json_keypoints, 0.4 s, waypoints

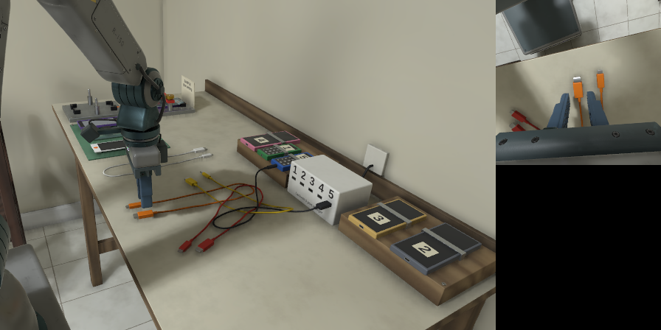R 369 143 865, 1 -1 -100, 25 97 0, 26. Base. Camera 92 -486 1278, 58 68 -44, 78 -62 8
{"arm": {"points": [367.2, 144.2, 985.1, 363.0, 121.2, 865.2, 374.6, 165.6, 865.1]}, "base": [0.0, 0.0, 0.000]}

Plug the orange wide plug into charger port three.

{"arm": {"points": [368.3, 143.3, 951.4, 364.1, 121.7, 831.5, 374.5, 163.3, 831.4]}}
